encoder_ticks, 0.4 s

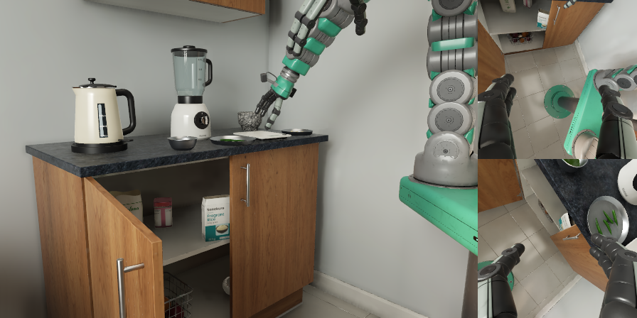R joints 34 1 -6 31 40 9 14, 531 -468 493, 48 -18 -86, 18 -94 30, 103, tips 0 -61 146, 12 59 146, -12 59 146. L joints -15 -1 15 23 5 28 41, 435 44 681, 0 -59 -80, -89 -36 27, 126, tips 0 75 145, 12 -74 147, -12 -74 147. Camera 586 780 578, 2 -98 -18, -100 -2 0
2434,2063,1978,2398,2497,2150,2209,103,0,-61,146,12,59,146,-12,59,146,1872,2033,2220,2307,2103,2364,2520,126,0,75,145,12,-74,147,-12,-74,147

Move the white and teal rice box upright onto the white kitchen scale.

2352,2090,1948,2408,2615,2105,2375,103,0,-61,146,12,60,146,-12,60,146,1872,2033,2221,2307,2103,2364,2520,126,0,75,145,12,-74,147,-12,-74,147
